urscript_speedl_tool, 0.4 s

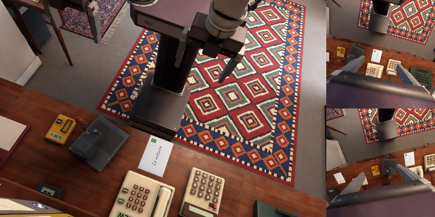R -181 458 453, 0 100 0, 94 0 -33, 110. L 155 439 337, 0 100 0, 94 0 -33, 110. Camera 948, 11 89 44, 99 -13 0

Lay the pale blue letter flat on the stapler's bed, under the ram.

speedl(in_tool([0.001, 0.001, 0.105, 0.00, 0.00, 0.00]), a=5) # right
rq_move(0) # right
speedl(in_tool([0.000, -0.002, 0.104, 0.00, 0.00, 0.00]), a=5) # left
rq_move(0) # left
